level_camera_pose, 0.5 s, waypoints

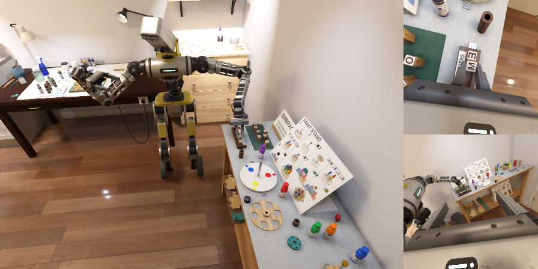R -508 569 1108, 96 19 -22, -23 3 -97, 110. L 223 923 1058, 5 86 -51, -100 0 -9, 21. Base. Camera 983, -1 65 76, 100 2 0
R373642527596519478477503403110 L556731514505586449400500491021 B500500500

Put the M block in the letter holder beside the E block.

L556733514505586448400500491012
